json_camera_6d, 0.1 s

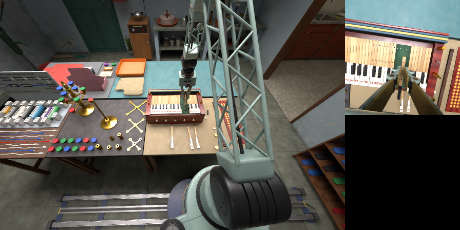R 107 -140 1080, 1 60 80, 100 -2 1, 11. Base. Camera 1000, 0 -59 -81
{"arm": {"position": [0.107, -0.140, 1.080], "rotation": [-0.023, -0.796, 0.605, 1.000, -0.024, 0.006], "gripper": 0.011}, "base": [0.000, 0.000, 0.000]}

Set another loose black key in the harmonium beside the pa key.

{"arm": {"position": [0.082, -0.167, 1.104], "rotation": [-0.023, -0.809, 0.588, 1.000, -0.018, 0.014], "gripper": 0.000}, "base": [0.000, 0.000, 0.000]}
